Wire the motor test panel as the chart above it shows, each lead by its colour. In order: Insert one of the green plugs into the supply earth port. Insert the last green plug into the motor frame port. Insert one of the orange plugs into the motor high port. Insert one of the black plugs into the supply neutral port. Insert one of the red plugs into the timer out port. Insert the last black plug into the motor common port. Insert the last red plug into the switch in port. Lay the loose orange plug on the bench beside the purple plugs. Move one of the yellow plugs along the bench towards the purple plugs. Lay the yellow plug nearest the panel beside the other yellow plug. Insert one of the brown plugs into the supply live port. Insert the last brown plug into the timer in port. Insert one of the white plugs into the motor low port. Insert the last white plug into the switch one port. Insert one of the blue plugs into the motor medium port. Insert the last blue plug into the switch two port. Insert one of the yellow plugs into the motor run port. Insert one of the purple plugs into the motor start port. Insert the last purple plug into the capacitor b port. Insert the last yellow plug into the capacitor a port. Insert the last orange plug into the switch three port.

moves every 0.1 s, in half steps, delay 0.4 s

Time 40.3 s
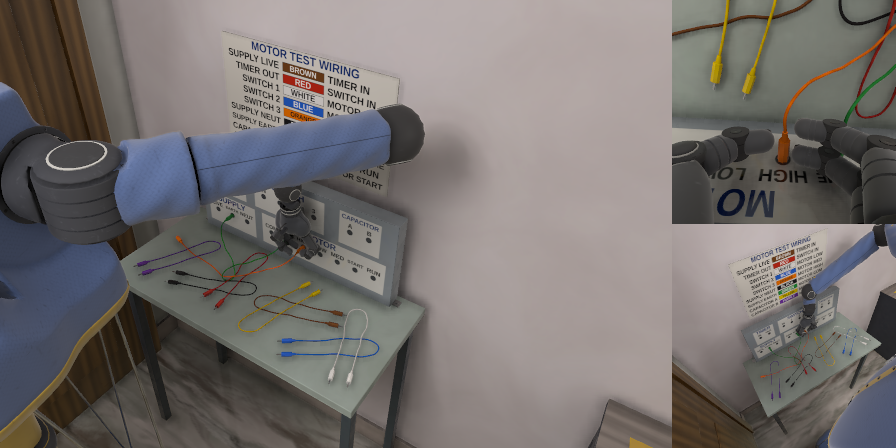C537 R481771570509598515416500554019t500479658i515520660m485520660e531624489

R393500468499444502500e488504528
R392504484498434503500
R395508498497430505500
R401510507495430504500e468508558
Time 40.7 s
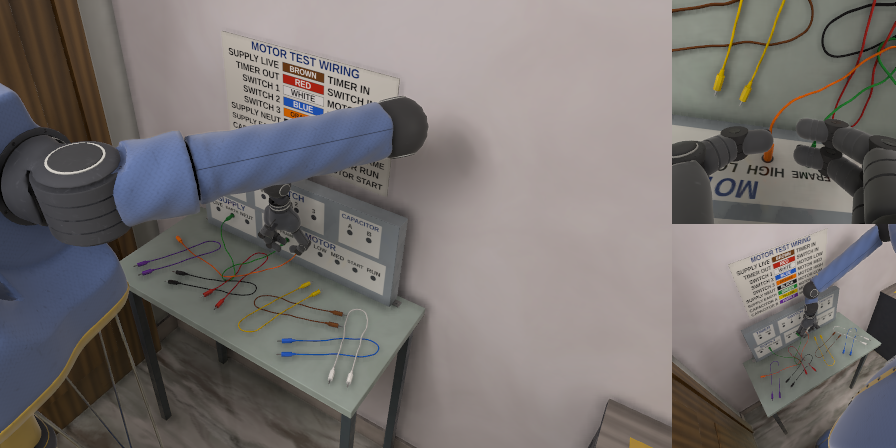C537 R468764563506598517408500538021t500478658i515521660m485521660e531621490

R403512511495430504500e459502567
R403510511495430504500e457504567
R403510511496428502500e449506572
R403512511496428502500e441504576
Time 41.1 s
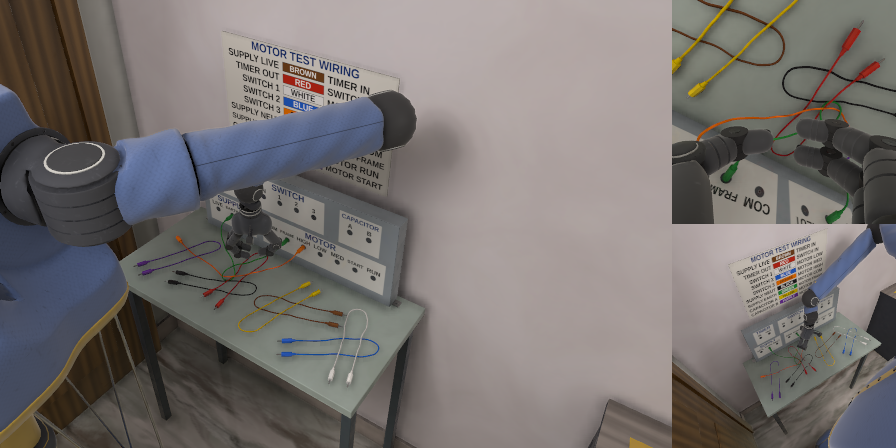C537 R445766560496599515401498489021t500478658i515521660m485521660e524622502

R403510514496430502500
R404512512494430501500
R407520512496432499500
R414526512497440501500
